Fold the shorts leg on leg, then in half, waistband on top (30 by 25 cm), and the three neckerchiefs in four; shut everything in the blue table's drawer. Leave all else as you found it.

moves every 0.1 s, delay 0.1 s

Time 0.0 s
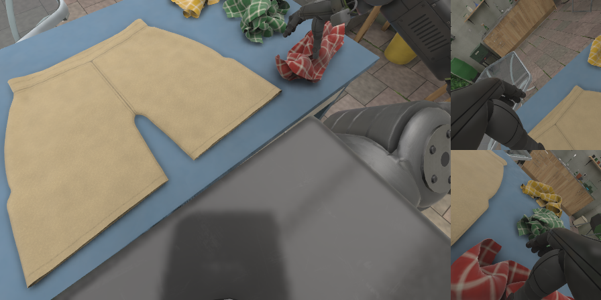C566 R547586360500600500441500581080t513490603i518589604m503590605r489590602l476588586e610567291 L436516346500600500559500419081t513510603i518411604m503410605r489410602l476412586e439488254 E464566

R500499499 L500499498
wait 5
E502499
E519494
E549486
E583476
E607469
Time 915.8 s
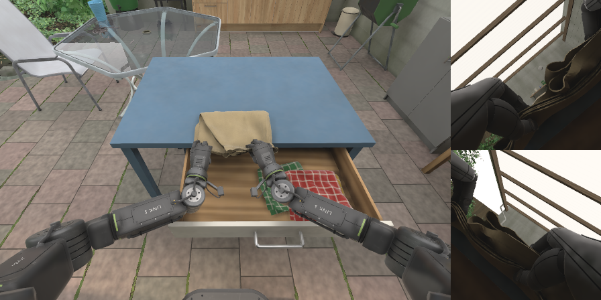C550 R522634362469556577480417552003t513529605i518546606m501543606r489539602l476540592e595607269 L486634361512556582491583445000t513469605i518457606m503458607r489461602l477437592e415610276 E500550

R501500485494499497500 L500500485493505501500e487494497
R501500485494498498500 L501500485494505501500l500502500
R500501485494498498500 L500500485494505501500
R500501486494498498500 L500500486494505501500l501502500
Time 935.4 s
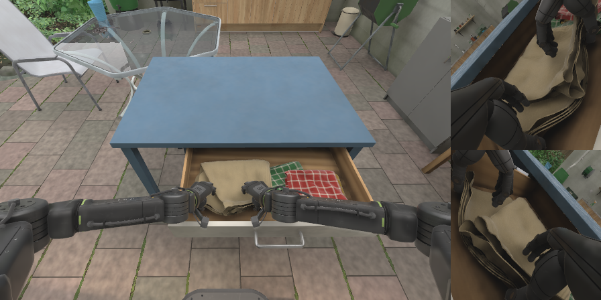C550 R522659326495599510454489588056t512502603i518572605m503570605r489569602l477572592e602593277 L485659326505599509453511412051t512493605i517430605m503430605r489430602l477428592e402595281 E500550

R501497496t500503501 L499497496t500499500l500499500
R501496497t500507501 L499497497
R502496497t501507501 L499496497
R502497497 L498496497500501500500
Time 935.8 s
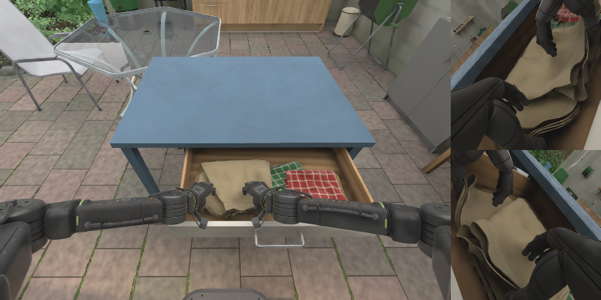C550 R522658325495599509454489588051t512506604i518570606m504571605r490571602l477573592e603593277 L485658325506599509453511413050t512492605i517429605m503429605r489429602l477427592e401595281 E500550

R502497497 L498497497
R501498497 L499497497
Re500496503
hold
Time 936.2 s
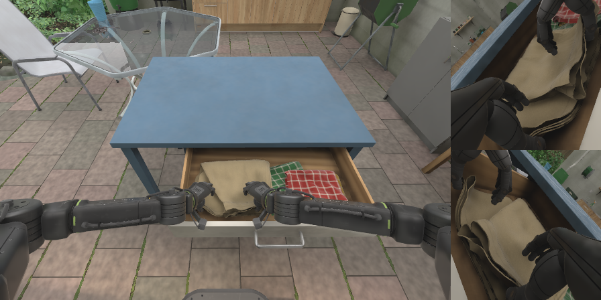C550 R523658325495599509454489588050t513508604i518570606m504571605r490571602l477573592e604592276 L484658324506599509452511413050t512492605i517429605m503429605r489429602l477427592e400594281 E500550

R500499499
L500500499
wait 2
R501496496 L498496496
R503492492 L496493492
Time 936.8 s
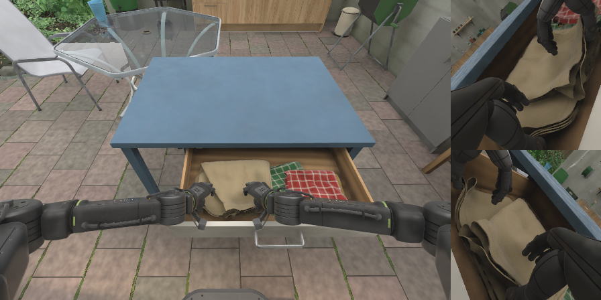C550 R523658325495599509454489588050t513508604i518570606m504571605r490571602l477573592e604592277 L484658324506599509452511413050t512492605i517429605m503429605r489429602l477427592e400594280 E500550

R505489489 L494489490
R506488489 L494488489
R505487490 L494487490501500500500
R504486491501500500500 L496486491
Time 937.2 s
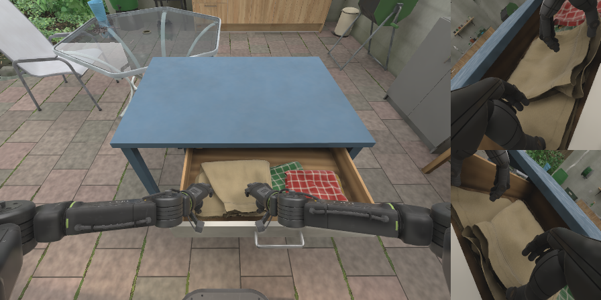C550 R524655322495599510454489588050t513508604i518570606m504571605r490571602l477573592e607590275 L482654321506599509452511413050t512492605i517429605m503429605r489429602l477427592e397592279 E500550

R504486492502500501500 L496486491502500499500
R503485492 L496485492502500499500
R503485493502500501500 L497485493503500499500
R503485494502500501500 L497485494503500499500
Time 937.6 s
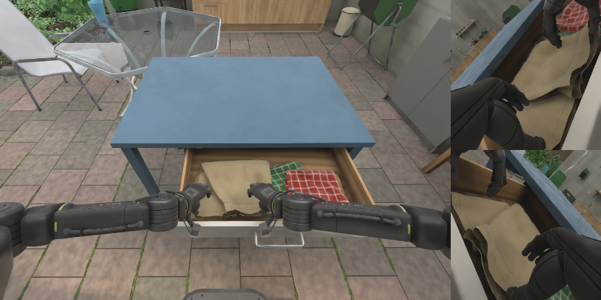C550 R526650319494599511455487588050t513508604i518570606m504571605r490571602l477573592e609588273 L481650319507599511452513413050t512492605i517429605m503429605r489429602l477427592e395591277 E500550

R503486495503500501500 L498486495
R502486496503500501500 L498486496502500499500
R501487496502500501500 L499487497502500499500
R500488497502500501500 L499489498502500499500
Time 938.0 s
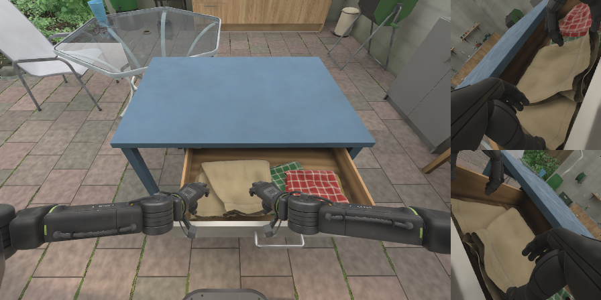C550 R526645318493599514455484588050t513508604i518570606m504571605r490571602l477573592e611586271 L480645318508599514452516414050t512492605i517429605m503429605r489429602l477427592e393590276 E500550

L500492498
R500496499 L500496499501500499500
L500498499e499497502
hold
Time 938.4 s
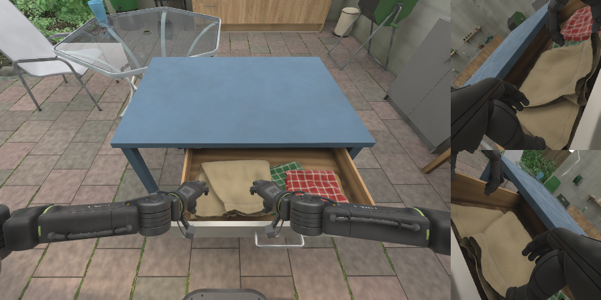C550 R526643318492598515455483588050t513508604i518570606m504571605r490571602l477573592e612586271 L480643317509598515452518414050t512492605i517429605m503429605r489429602l477427592e392589275 E500550

hold
hold
hold
R502496498503500502500t500506500i500495500m500495500r500495500l500495500 L497497501t500506500i500495500m500495500r500494500l500495499
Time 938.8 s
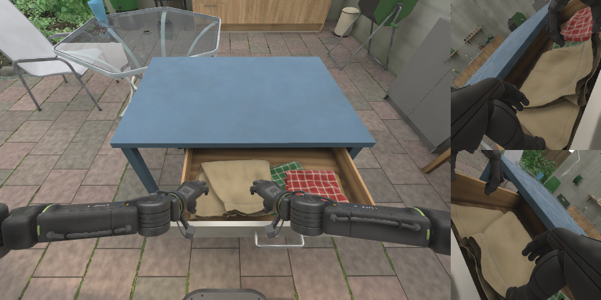C550 R526643318492598515455483588050t513508604i518570606m504571605r490571602l477573592e612586271 L480643317509598515452518414050t512492605i517429605m503429605r489429602l477427592e392588276 E500550

R504493497505501503500 L495495503502499499500t500511500i500489500m500489500r500489500l500491497
R507489494508501504500i500495500m500495500r500495500l500496500 L493492505t500516499i500485500m500485500r500486500l500488495
R508488492510501505500t500507500i500496500m500498500l500498500 L492491505503498498500t500513499m500486500r500487500l500490495
R509487490512501506500t500501500i500499500 L491490506504498498500t500508499i500493499
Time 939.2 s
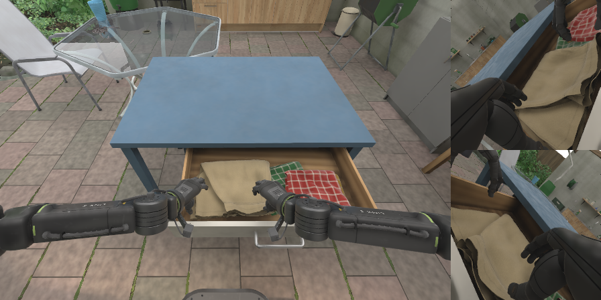C550 R528640317489597523456474586037t513515604i518564606m504565605r490566602l477568592e614585267 L478641319510598517454520414081t512507604i517413605m503414605r489414603l477415587e390587275 E500550

R510488488513502506500 L489489507504498498500
R510490486513502507500 L489489507504498498500
R510493484514502507500 L489488507505497498500
R511496480513502506500 L488487506506497498500
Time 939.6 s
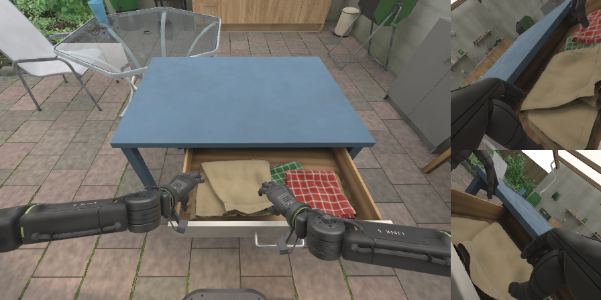C550 R531636313482591537461459582038t513514604i518564606m504565605r490565602l477567592e618585258 L475637322512597522456525414081t512511603i517411604m503410605r489410602l477412585e388585272 E500550

R510498476513503506500e509498476 L488487505506496497500
R510499472512503505500 L488486505507496497500
R509500468512503505500 L489486504507496497500
R509500465512503505500 L489487504508496497500
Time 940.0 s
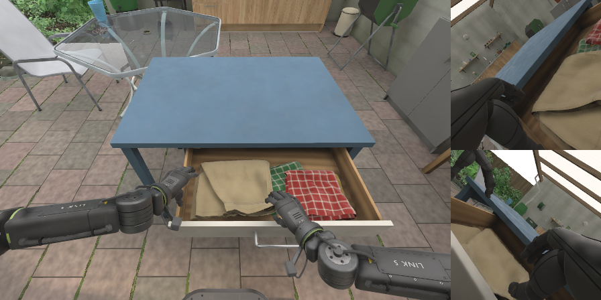C550 R535636305478584550466445577038t513514604i518564606m504565605r490565602l477567592e621584250 L471633324514594530461533414081t512511603i517411604m503410605r489410602l477412585e385583269 E500550

R509500463511503505500 L490487503508496497500
R509501463510504505500 L490488503509495497500
R510502464508504504500 L490490503509495497500
R510508463505505502500 L491491504509495496500
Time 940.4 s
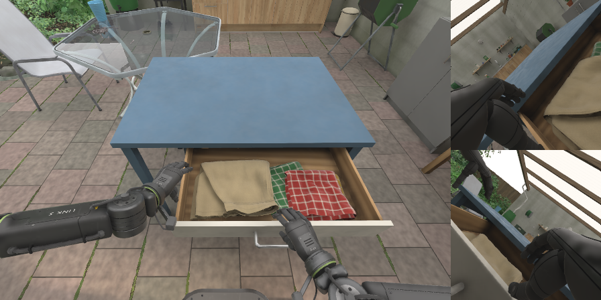C550 R538636293476576561473435571038t513514604i518564606m504565605r490565602l477567592e622585243 L468629326515591540467542416081t512511603i517411604m503410605r489410602l477412585e383583265 E500550

R510513464503506501500 L491491504509495496500
R508518469501506500500 L492492503508495497500
R508521476500506500500 L492493503508496498500
R507523486499505499500 L492494503507496498500
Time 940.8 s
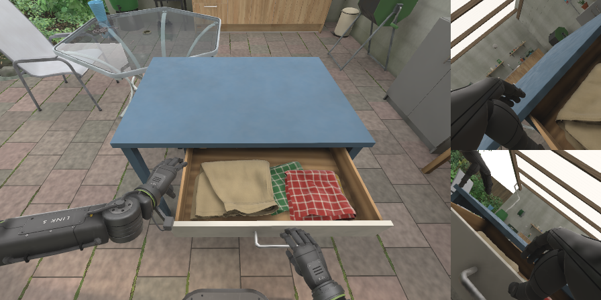C550 R541641283480574564478433571038t513514604i518564606m504565605r490565602l477567592e621588239 L465626328516586549473551418081t512511603i517411604m503410605r489410602l477412585e382583263 E500550

R506523493498504499500 L492495503507497498500
R505522498497503499500e495510495 L492496503506497498500
R504520500497503499500e495509493 L493497502505498499500
R502514500 L496498501504499499500
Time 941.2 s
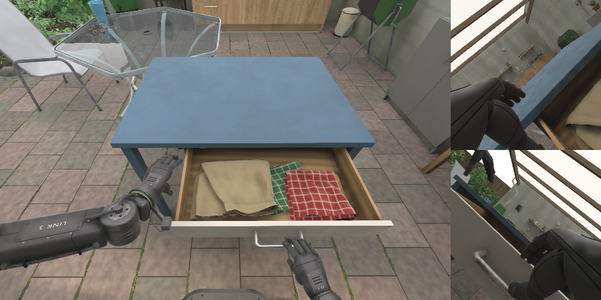C550 R543648282483576563481435573038t513514604i518564606m504565605r490565602l477567592e619591237 L463624329516582555477557421081t512511603i517411604m503410605r489410602l477412585e381583261 E500550

hold
hold
hold
hold
hold
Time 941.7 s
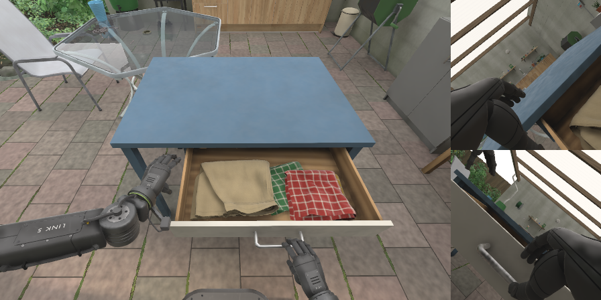C550 R543650282484577562481436574038t513514604i518564606m504565605r490565602l477567592e619592236 L462624329517581557478559423081t512511603i517411604m503410605r489410602l477412585e381583260 E500550

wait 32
R499503502
R498507505500501500500
R497511509
R496514511500502500500
R495515512
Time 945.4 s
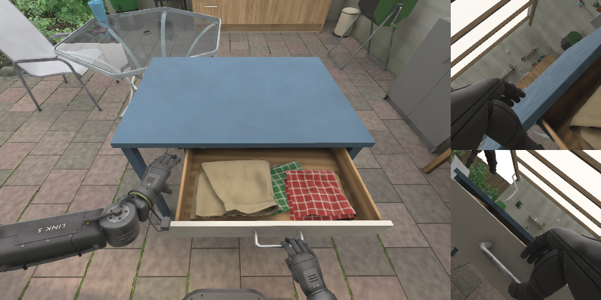C550 R542653284485577563482436574038t513514604i518564606m504565605r490565602l477567592e617595237 L462624329517581557478559423081t512511603i517411604m503410605r489410602l477412585e381583260 E500550

R495515512500502500500
R495513511
R497512509500502500500
hold
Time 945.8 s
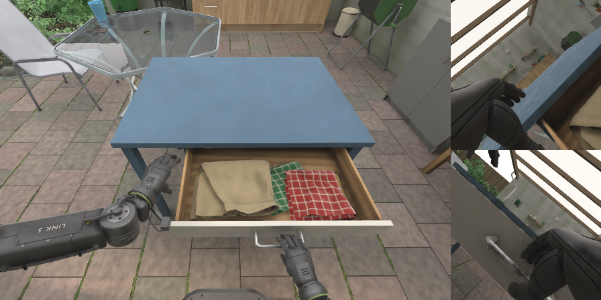C550 R541658288486576563483436575038t513514604i518564606m504565605r490565602l477567592e614599238 L462624329517581557478559423081t512511603i517411604m503410605r489410602l477412585e381583260 E500550

R499504502
hold
hold
hold
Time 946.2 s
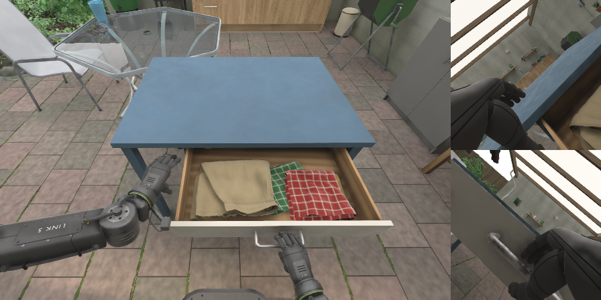C550 R540660289486577563484436575038t513514604i518564606m504565605r490565602l477567592e613600238 L462624329517581557478559423081t512511603i517411604m503410605r489410602l477412585e381583260 E500550

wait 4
Rt500502500i500496500m500497500r500496500l500497500
Rt500504500i500494500m500495500r500495500l500496500
Ri500494500m500495500r500495500l500496500
Rt500504500i500494500m500495500r500494500l500496500
Rt500504500i500494500m500495500r500495500l500495500
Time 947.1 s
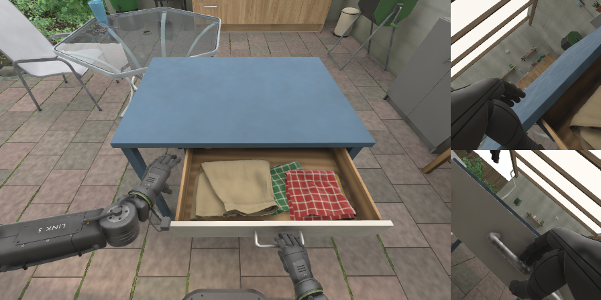C550 R540660289486577563484436575027t513518604i518557606m504559605r490559602l477562592e613600238 L462624329517581557478559423081t512511603i517411604m503410605r489410602l477412585e381583260 E500550

Ri500494500m500495500r500494500l500495500
Rt500504500i500494500m500495500r500494500l500495500
Rt500504500i500494500m500495500r500494500l500495500
Rt500504500i500493499m500495500r500494500l500494500
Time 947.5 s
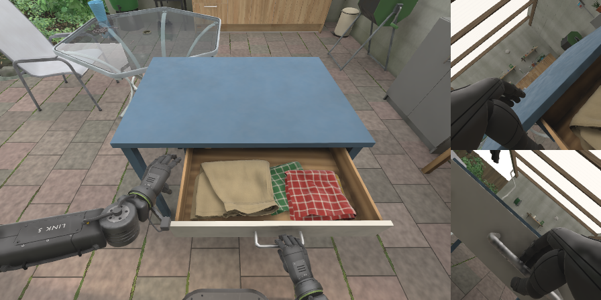C550 R540660289486577563484436575016t513523604i518551606m504553605r490552602l477556592e613600238 L462624329517581557478559423081t512511603i517411604m503410605r489410602l477412585e381583260 E500550

Rt499504500i500498499m500495500r500494500l500494500
Rt499504500m500495500r500494500l500494500
Rt500504500m500495500r500494500l500494500
Rt500505500m500495500l500494500
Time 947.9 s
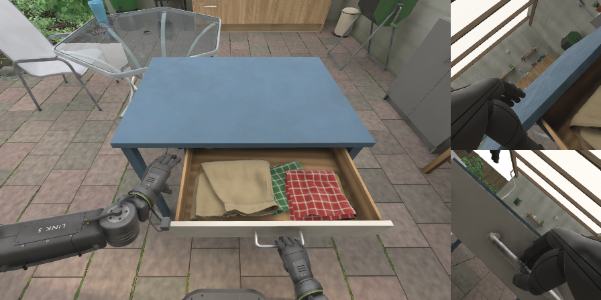C550 R540660289486577563484436575009t512527604i518550606m504547606r490545603l476548592e613600238 L462624329517581557478559423081t512511603i517411604m503410605r489410602l477412585e381583260 E500550

Rt500505500i500499500m500500499r500499499
Rt500505500m500501499
Rt501508497i500494498m500496498r500497498l501498500
Rt503522489i499486494m500490496r501495498l501498499
Rt505533480i499479490m501486494r501493497l501497499
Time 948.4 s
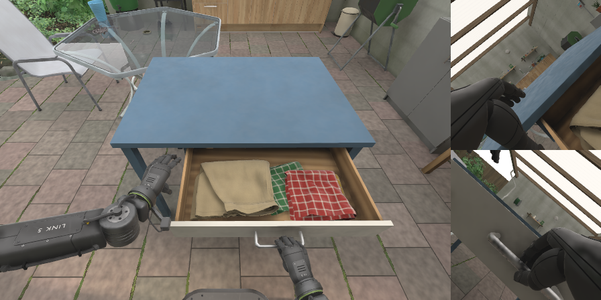C550 R540660289486577563484436575004t513531604i518550605m503546605r489545603l476544592e613600238 L462624329517581557478559423081t512511603i517411604m503410605r489410602l477412585e381583260 E500550

Rt505535478i499479490
Rt504533479l501497499
Rt504532480i500482491l502496499
hold
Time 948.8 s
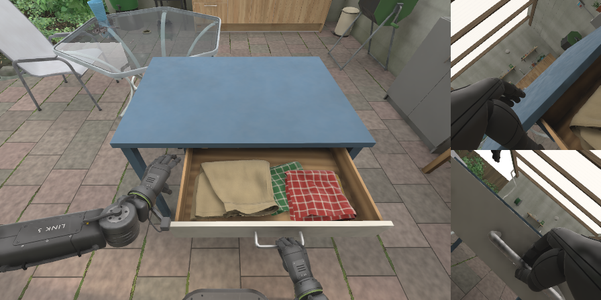C550 R540660289487577563484436575000t514534603i517547604m507543605r489542602l476544592e613600238 L462624329517581557478559423081t512511603i517411604m503410605r489410602l477412585e381583260 E500550

hold
L499499499
hold
hold
hold
hold
hold
hold
Rt503532480m497490494l503497498
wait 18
Rt502532480m497489493l502496498
hold
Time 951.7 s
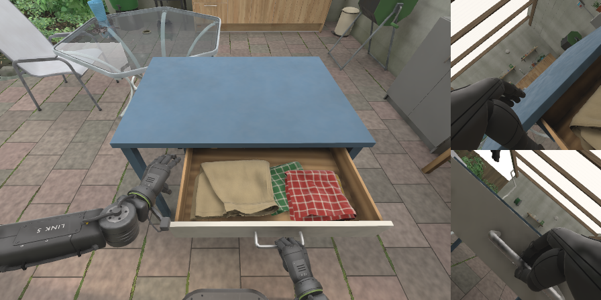C550 R540660289487577563484436575000t514534603i519547604m507542604r490542602l478544592e613600238 L462624329517581557477559423081t512511603i517411604m503410605r489410602l477412585e381583259 E500550

hold
Rm498491495
hold
Rm499493496
Rm500494497
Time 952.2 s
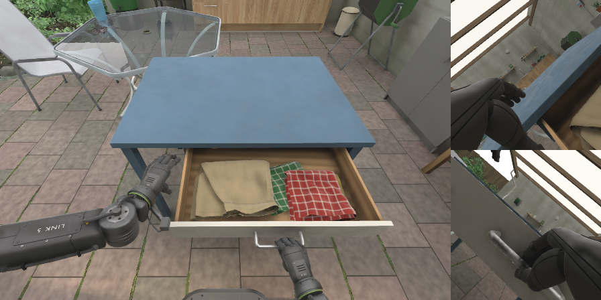C550 R540660289487577563484436575000t514534603i519547604m504541604r490542601l478544591e613600238 L462624329517581557477559423081t512511603i517411604m503410605r489410602l477412585e381583259 E500550

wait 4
R499496501
R499496506
R499496512501500501500
R500496519m500496497r501498500l501497498
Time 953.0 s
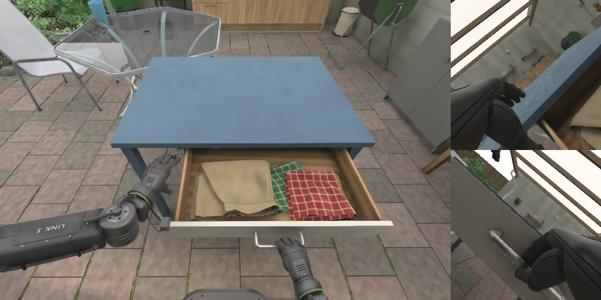C550 R540661290486577563484436575000t514534603i519545604m504540604r490540601l478543591e613600239 L462624329517581557477559423081t512511603i517411604m503410605r489410602l477412585e381583260 E500550

R500496525502501501500t504533479m500495496r500499500l499501500
R500496530502501500500i498487493r500499500
R500496533502501500500r500498499
R501495535503500500500t504532480
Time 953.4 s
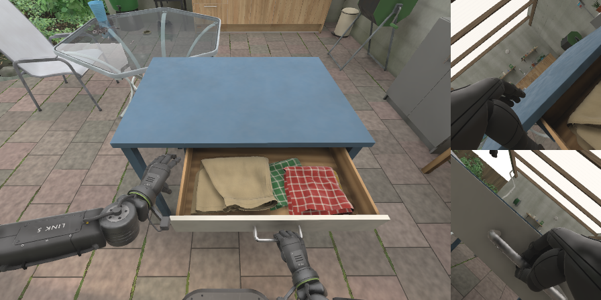C550 R540661298486576564484435574000t514535603i518542603m505537602r490538600l477543591e612601242 L462624329517581557478559423081t512511603i517411604m503410605r489410602l477412585e381583260 E500550

R501495538
R501496539503501501500t504532480i499486493m500496498
R501496542e494503519
R501496542503501501500e494503520
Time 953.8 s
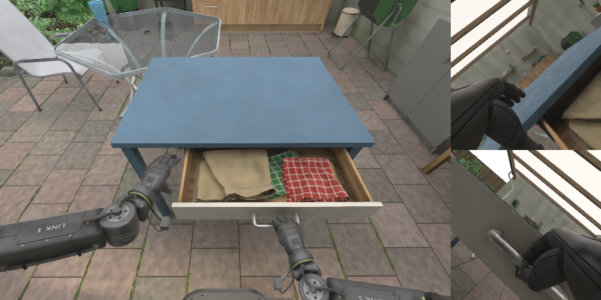C550 R541661309486574566485433573000t514535603i517542603m505537602r490537600l477544591e610603246 L462624329517581557478559423081t512511603i517411604m503410605r489410602l477412585e381583260 E500550

R501496544t504533479
R501496545503501500500
R501495545
R501495545503501500500
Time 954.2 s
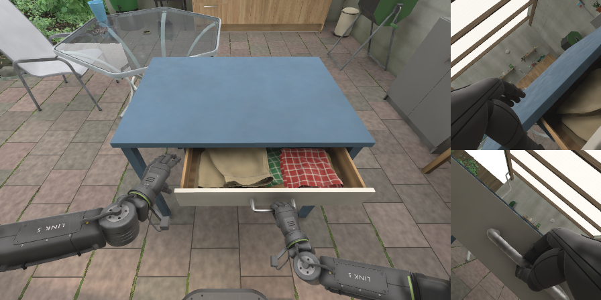C550 R541661322486572568486431571000t514535602i517542603m505536601r490537600l477544591e607604252 L462624329517581557478559423081t512511603i517411604m503410605r489410602l477412585e381583260 E500550

R501495544503501500500
R501495544503502501500
R501495543e488502521
R501495542502502501500i500486492e488501521
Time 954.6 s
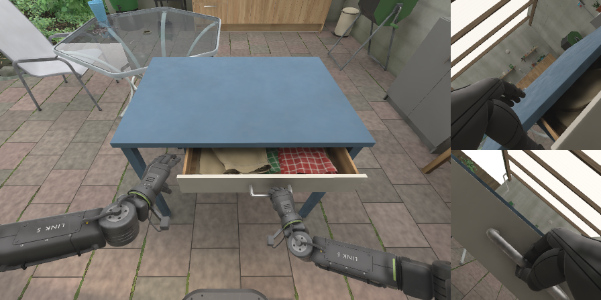C550 R541661336486570570487429569000t514535602i517542603m505536601r490537600l477544591e603606257 L462624329517581557478559423081t512511603i517411604m503410605r489410602l477412585e381583260 E500550

R501495540502501500500
R501495538502501500500
R501495535502501500500
R502495533502502500500
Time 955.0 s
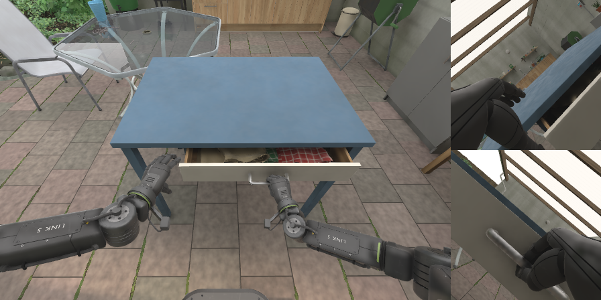C550 R541661348487569571488428568000t514535602i517542603m505536601r490537600l477544591e599607263 L462624329517581557478559423081t512511603i517411604m503410605r489410602l477412585e381583260 E500550

R502495530
R501495527502501500500
R501495523
R501495519
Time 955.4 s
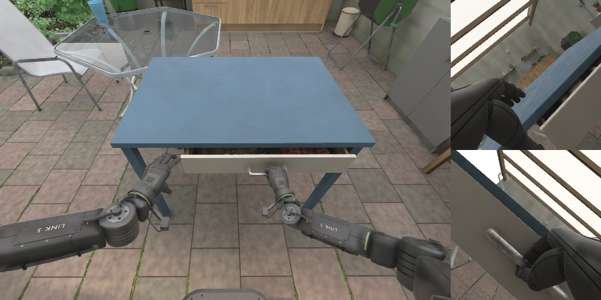C550 R541661357488568573489426567000t514536602i517542603m505536601r490537600l477544591e595608267 L462624329517581557478559423081t512511603i517411604m503410605r489410602l477412585e381583260 E500550

R502495514501501500500
Rt503526486i500490495m499499500r500501501
Rt501518491i500495497m499501501l500501501
Rt500509496i500499500m499503502r500502501
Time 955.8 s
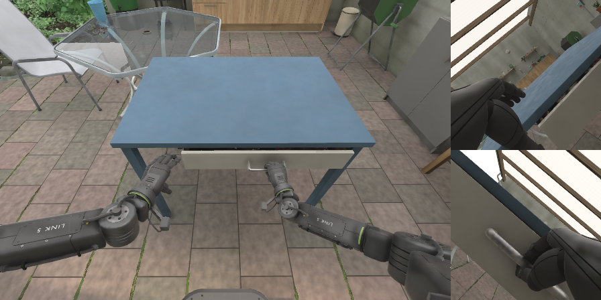C550 R541661360488567573489426566000t514535602i518542603m505537602r490537600l477544591e594608268 L462624329517581557478559423081t512511603i517411604m503410605r489410602l477412585e381583260 E500550

Rt501520489i499493497m499499500r499500500
Rt503531479i499487492m500495497r500498499l500499499
R501496502i499487492l500498499
Rt503529480r501498499l500499500
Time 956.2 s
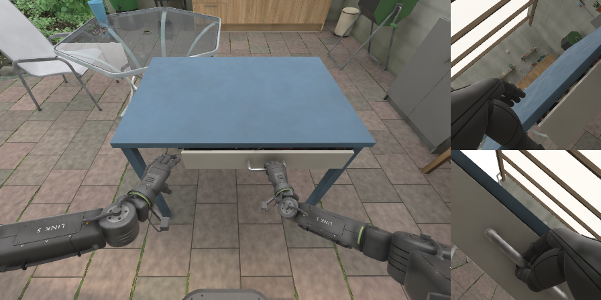C550 R541661360488567573489426566000t514536602i518542603m504536602r490538601l477544591e594608268 L462624329517581557478559423081t512511603i517411604m503410605r489410602l477412585e381583260 E500550

Rt503527481i500488493
hold
Rt504526481i502488493l500499500
Rt503525481i503489494
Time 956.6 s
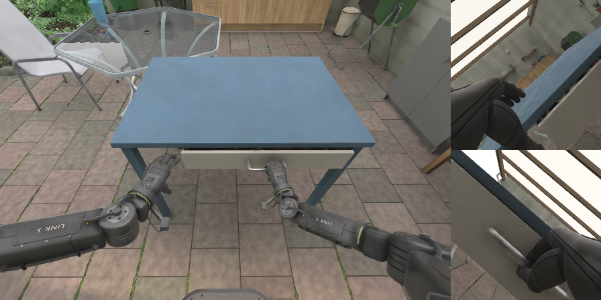C550 R541662360488567573489426566000t514537601i514544603m504535601r491536600l477543591e594608268 L462624329517581557478559423081t512511603i517411604m503410605r489410602l477412585e381583260 E500550

hold
Rt503524482l500499500
Ri496493496m500499499
Rt503524484i495494497
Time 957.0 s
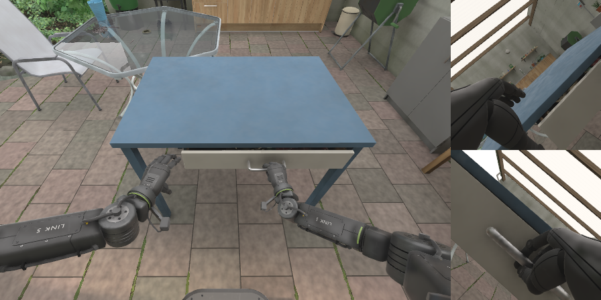C550 R541662360488567573489426566000t514538599i522541601m504534600r491536600l477542591e593608268 L462624329517581557478559423081t512511603i517411604m503410605r489410602l477412585e381583259 E500550

Ri496492497l500499500
Rt503525485i498488495
Ri498487494
Rt504526484i499486493m500499500l500499500
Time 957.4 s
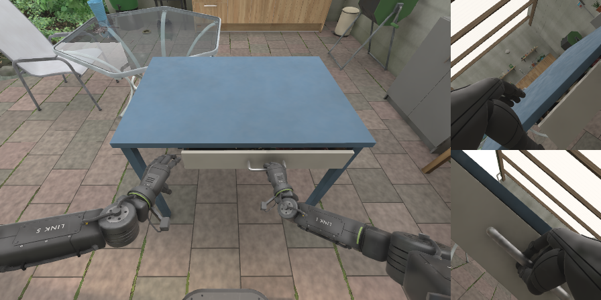C550 R541662360488567573489426566000t513538599i515544603m504534600r491536600l477541591e593608268 L462624329517581557478559423081t512511603i517411604m503410605r489410602l477412585e381583259 E500550

Rt504527484
hold
Rt504527483
Rt504528483
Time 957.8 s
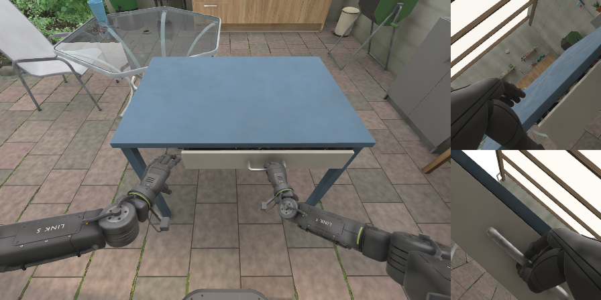C550 R541662360488567573489426566000t513539601i518543604m504535601r491536600l477541592e593608268 L462624329517581557478559423081t512511603i517411604m503410605r489410602l477412585e381583259 E500550

Ri498486492
Ri498485492
Rt505529483
Rt505529482
Ri498484492m501498499l501498499
Ri498483491
Rm501497498
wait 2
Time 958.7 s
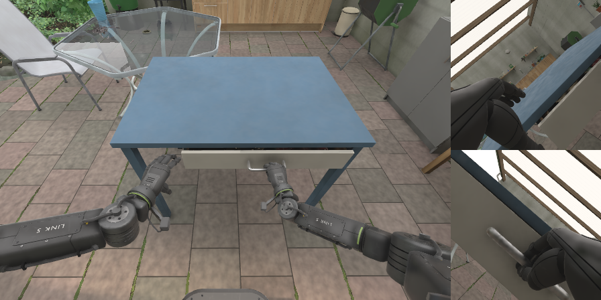C550 R541662360488567573489426566000t513539601i518543604m504534601r491536600l477541592e594608268 L462624329517581557478559423081t512511603i517411604m503410605r489410602l477412585e381583260 E500550

Rt505530481
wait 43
R502493505
R502493507501501501500
R502494510502501501500
R502494512503500501500
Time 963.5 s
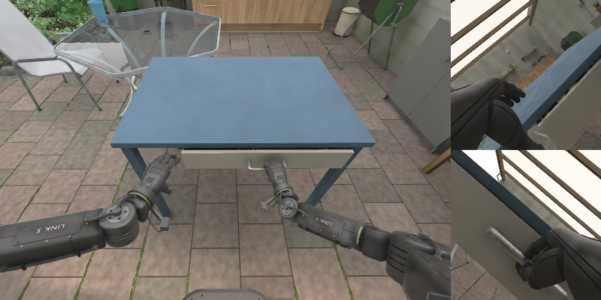C550 R541662361488566574489425566000t513539601i518543604m504534601r491536600l477541592e593609269 L462624329517581557478559423081t512511603i517411604m503410605r489410602l477412585e381583260 E500550

R502494514503500500500
R502495515503501500500
R502495515503501501500
R502495515504501501500
